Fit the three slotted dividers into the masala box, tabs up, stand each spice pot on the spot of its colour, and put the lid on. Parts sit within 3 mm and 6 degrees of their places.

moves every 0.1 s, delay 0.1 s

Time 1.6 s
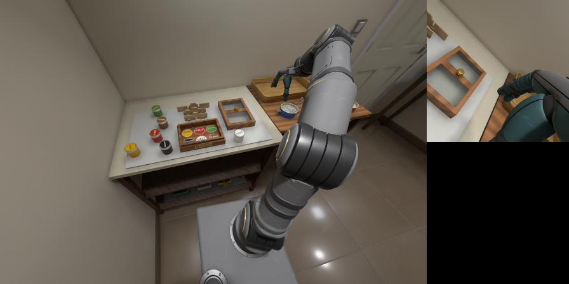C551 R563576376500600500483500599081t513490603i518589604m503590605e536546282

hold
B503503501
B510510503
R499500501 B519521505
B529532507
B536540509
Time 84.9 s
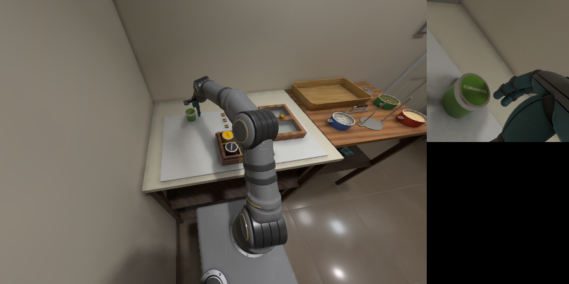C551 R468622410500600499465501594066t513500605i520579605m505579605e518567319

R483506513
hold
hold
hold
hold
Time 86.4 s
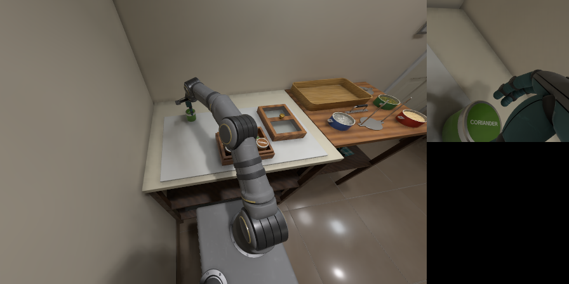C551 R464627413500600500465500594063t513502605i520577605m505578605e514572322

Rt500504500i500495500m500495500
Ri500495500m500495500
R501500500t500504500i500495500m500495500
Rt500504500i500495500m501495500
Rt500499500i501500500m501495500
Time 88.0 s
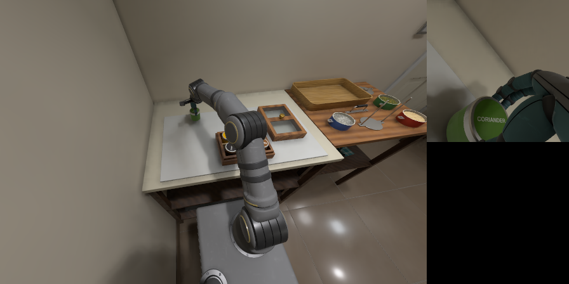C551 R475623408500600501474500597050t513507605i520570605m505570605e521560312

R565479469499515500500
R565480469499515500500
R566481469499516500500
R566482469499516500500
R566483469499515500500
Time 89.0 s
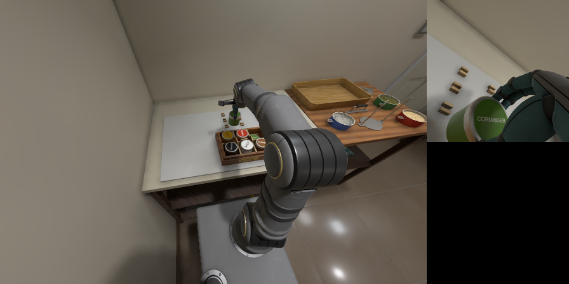C550 R528609383500600501517499599050t513507605i520570605m505570605e531545279

R561499472499514500500
R548506478500511500500
R533510485500508500500
R517510492
hold
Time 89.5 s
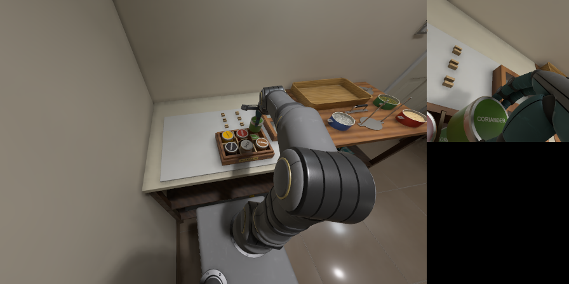C550 R549610374500600500533500594050t513507605i520570605m505570605e531544273

hold
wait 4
R499500501
hold
hold
R500500501
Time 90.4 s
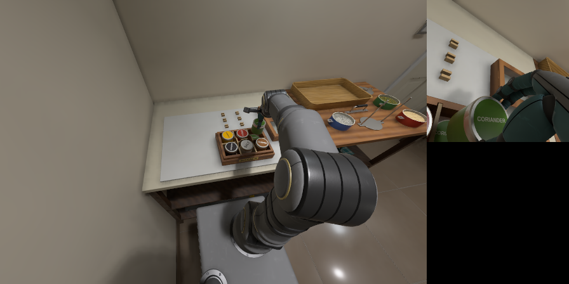C550 R549611373500600500534500594050t513507605i520570605m505570605e531544273

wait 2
R501505500
R501512500
R501521500
R500527500
R500530500
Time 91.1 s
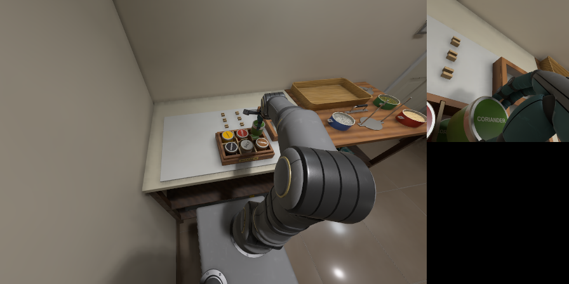C550 R550615373500600500534500594050t513507605i520570605m505570605e531544274

R500529501
R500523501
R500516501t501513499i500494500m499494499
R500509500t500504500i500498500m500498500
Rt500499500i500501500m500501500
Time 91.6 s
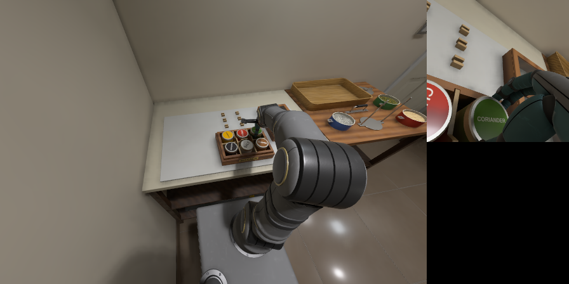C550 R549625373500600500534500594050t513507605i520570605m505570605e532544278

Rt500499500i500501500
Rt500498500i500502500m500502500
Rt500498500i500502500m500502500
Rt500495500i500505500m500506500
Rt500497500m500505500
hold
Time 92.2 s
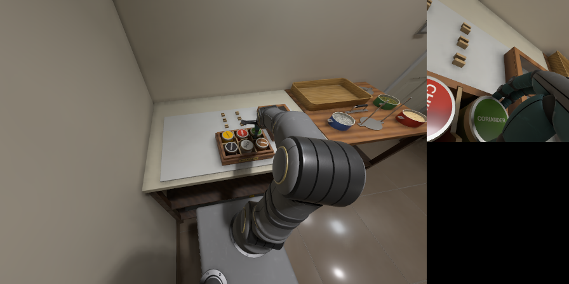C550 R549626373500600500534500594062t513502605i520577605m505577605e532544278

hold
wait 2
R501493501
R502485502t500503500i500497500m500497500
R508480506t500508500i500492500m500492500
R516480512t500512500i500488500m500488500
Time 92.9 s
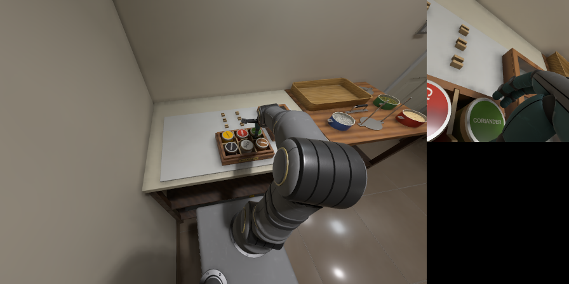C550 R551622374500600500534500594054t513506605i520572605m505572605e532544277

R530485523t500504500i500497500m500495500
R542489532t500505500i499498500m500498500
R550493538t500501500i500498500m500498500
R554496540t500504500i500495500m500496500
R555499541500500499500t500504500
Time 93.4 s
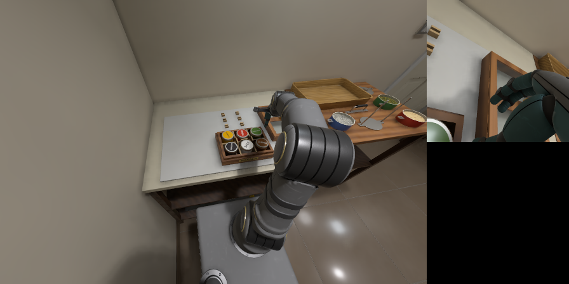C550 R566618385499600500534501594042t513512605i520566605m505566605e536547289

R555501541t500506499m500497499e528522543
R553503539t500501500m500499500
R549504536t500503500i500497500m500498500
R540506529t500499500i500499500m500500501
R528507521
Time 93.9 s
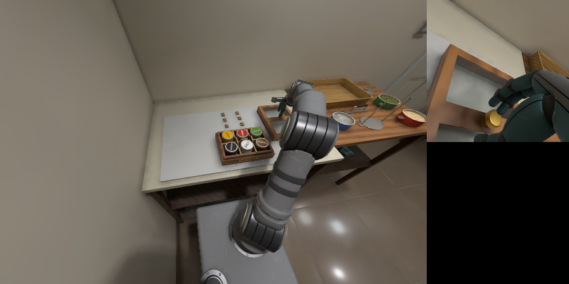C551 R588619402500600499534501594034t513516604i520563605m505563605e547557306

R516505512m500501500
hold
hold
hold
hold
R499506500500501500500
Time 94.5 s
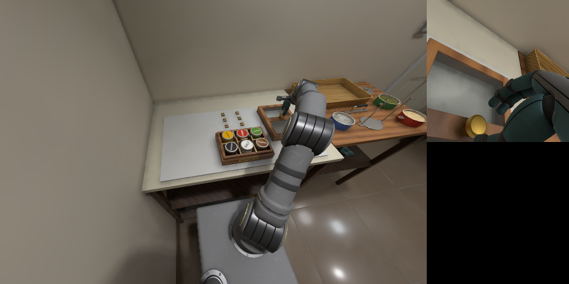C551 R590620404500600500534500594036t513515604i520563605m505564605e550560309

R498513500t500502500i500499500m500498500
R498518500t500505500i499497500
R499518501t500502500i500497500
R500512500t500504500i500495500m500495500
Rt500504500i500495500m500495500
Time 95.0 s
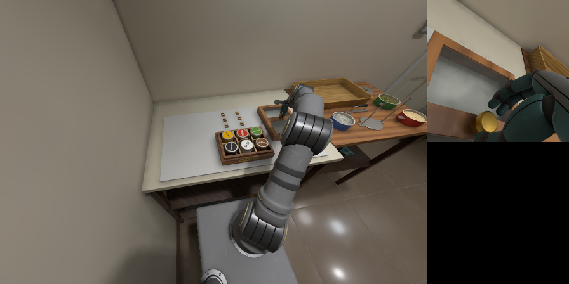C551 R590626404500600500535500594030t513518604i520560605m505561605e550560310

R500502500i500494500m500495500
Rt500504500i500494500m500495500
Rt500504500i500494500m500495500
Rt500499500i500499500m500495500
Rt500502499i500497499m500499499
Rt501512497i499493498m500496498
Rt502522493i498489496m500492496
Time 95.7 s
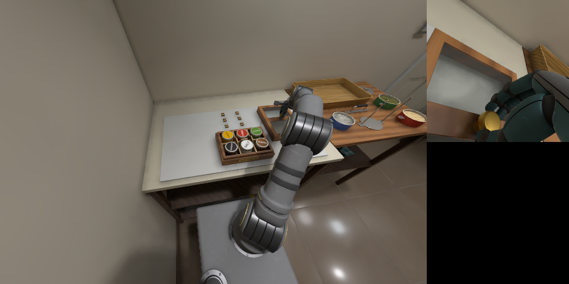C551 R590626404500600500535500594018t513523604i520553605m505554605e550561310

R500498500t502520494i498490497
R499490500t502520494i498489497m500492497
R498481499500499500500m500491497
R495470497501496500500t502521493i498488496m500490496
R491466493500493500500t502523492i498487495m499489495
R487465490500489500500t503526490i497486494m499488494
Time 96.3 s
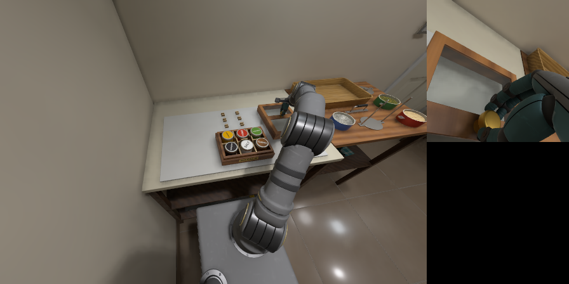C551 R589619403500600500531500595017t513523604i521553606m506554605e549558307

R482468486500485500500
R477472483500481500500
R474476480500478500500
R469480477500475500500
R466482474500473500500
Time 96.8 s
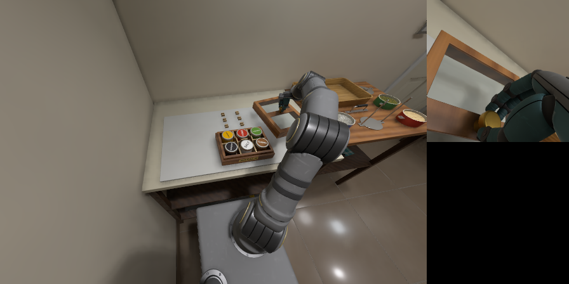C551 R578608395501600500502500600017t513523604i519553605m505553605e548553299

R463485472500471500500
R462487471500469501500
R461490471500468501500
R461493471499468501500
R461495471499468500500
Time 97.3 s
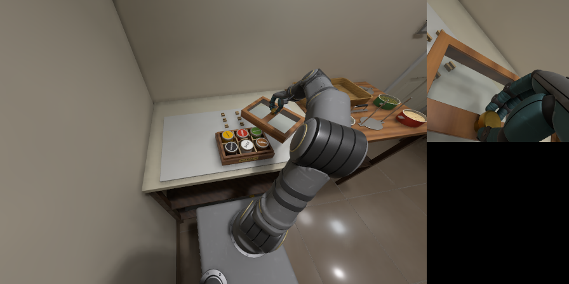C551 R564604384500600501464500593017t513523604i519553605m505553605e545548290

R461496471499468500500
R461497470500468500500
R461499470500468501500
R462501471499469501500
R464502473499470501500
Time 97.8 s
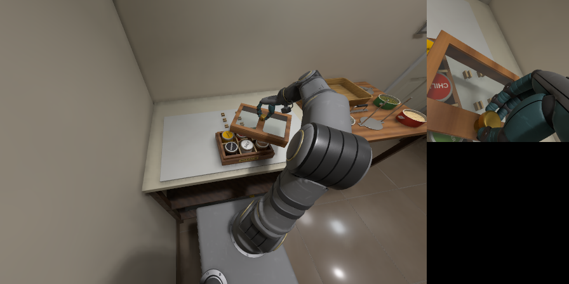C551 R549603372500600501427500569017t513523604i519553605m505553605e540546285

R467502476499473500500
R470503478499476500500
R475503481500480500500
R479503484500483501500
R484504488500486501500
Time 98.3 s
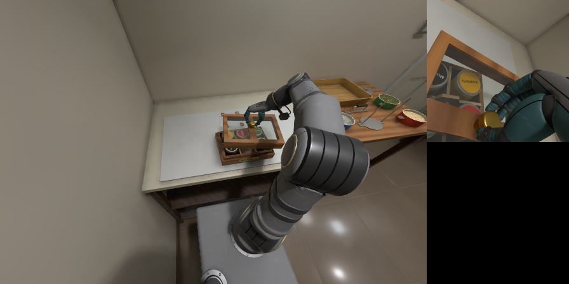C550 R537605363500600501409500541017t513523604i519553605m505553605e537545282

R488504491499490500500
R492507494499494500500
R496510497
R499511499500499500500
R500510500
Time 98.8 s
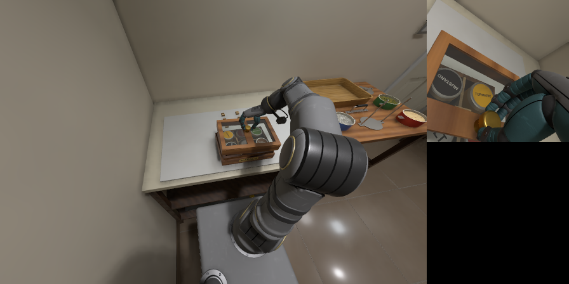C550 R533608361500600500405500532017t513523604i519553605m505553605e536545282

hold
Rt502526490m500489496
R501500501
hold
hold
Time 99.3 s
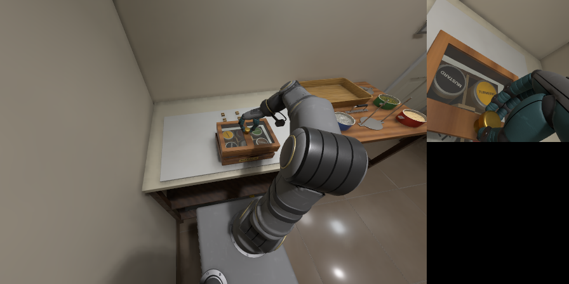C550 R533610361500600500405500532017t513523604i519553605m505554605e537545283

hold
R500499501500499501500
R501500502499498501500
R501501502499497501500
R502501503498497501500
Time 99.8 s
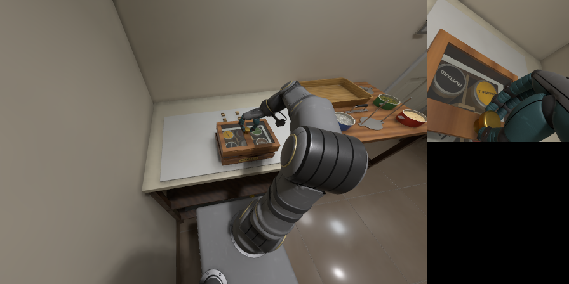C550 R534610361499600499405499531017t513523604i519553605m505554605e538546284

R501503502499498501500
R500504501
R499504499
R498503497
R498502497
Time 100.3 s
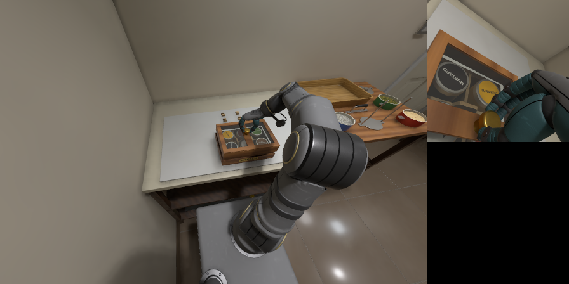C551 R533612361498600499404499529017t513523604i519553605m505554605e539546285

R499503498
R499504499501500499500
R500505499502500499500i499487496
R500506499502500499500
R500506499502500499500
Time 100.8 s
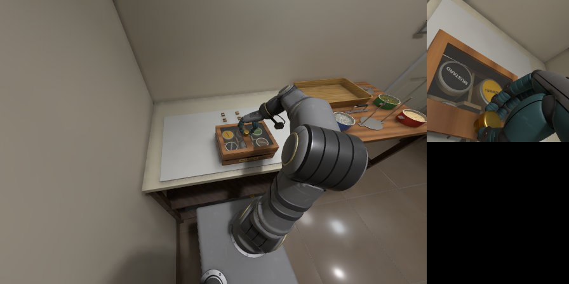C551 R533614360499600500404499529017t513524604i521552606m505554605e538546284

R500505500
R500505500t501520493i498491497m499491496
Rt500507498i499497499m500497499
Rt500499500i500501500m500501500
Rt500499500i500501500
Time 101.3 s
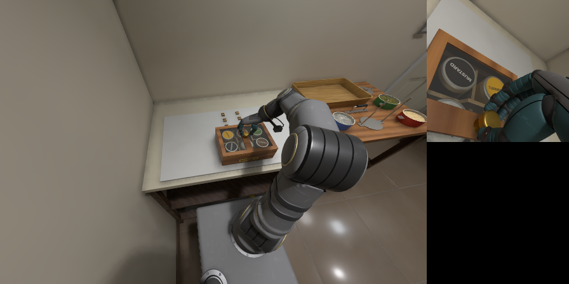C550 R533616360500600501404499529021t513521604i522554606m505556606e538546284

Rt500498500i500502500m500502500
Rt500498500i500502500m500502500
Rt500495500i500507500m500506500
Rt500495500i499508500m500506500
Rt500497500i499506500
Rm500502500
hold
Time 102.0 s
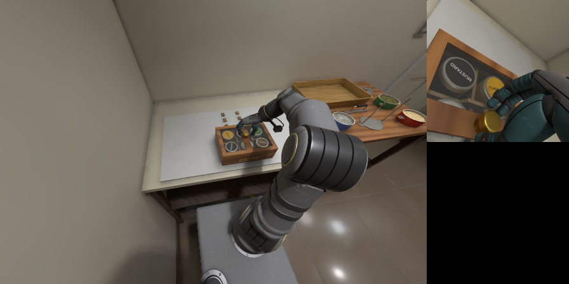C550 R533616360500600501404499529033t512517604i521562606m505562606e538546284

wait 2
R500494501
R500486500
R500474499
R501465497t500498500i499502499m500502499
R501462495t500497500
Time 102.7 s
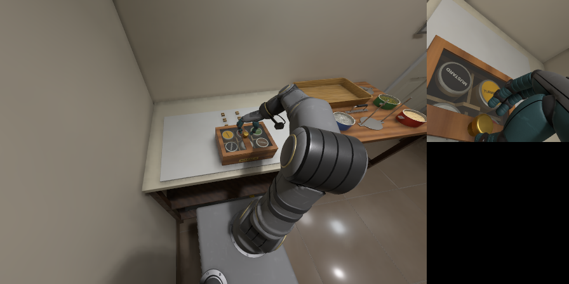C550 R533608360500600501404500529034t512516604i520563605m505563605e536545282

R502464492t500498500
R502468490t500496500i500504500m500504500
R502471489i500503500m500503500
R502472489t500495500i500505500m500505500
R502473490t500498500i500502500m500502500
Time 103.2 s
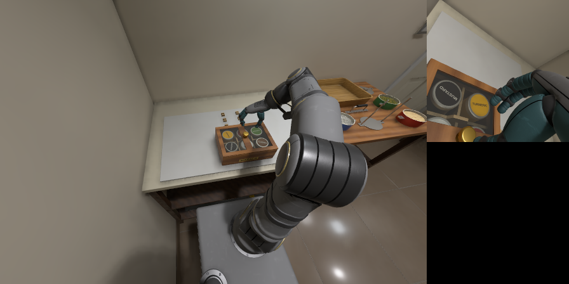C550 R534596356500600501404499529043t512512604i520567605m505567605e533544278

R502476491500500500500t500496500i500504500m500504500
R502481492
R501488495
hold
hold
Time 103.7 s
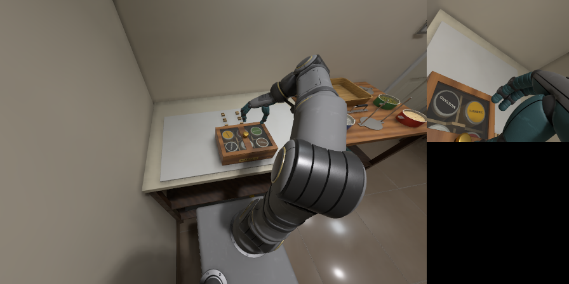C550 R534589353500600502404499529050t512508604i520571605m505571605e531544276

hold
hold
hold
hold
hold
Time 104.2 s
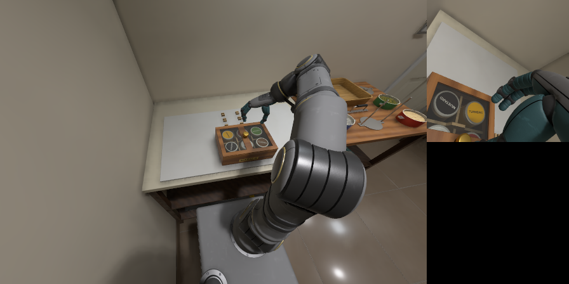C550 R534589353500600502404499529050t512508604i520571605m505571605e531544276

hold
hold
hold
hold
hold
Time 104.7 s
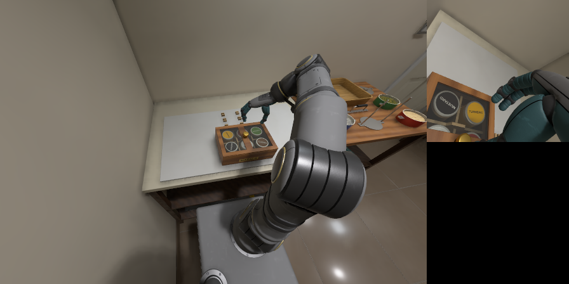C550 R534589353500600502404499529050t512508604i520571605m505571605e531544276

done
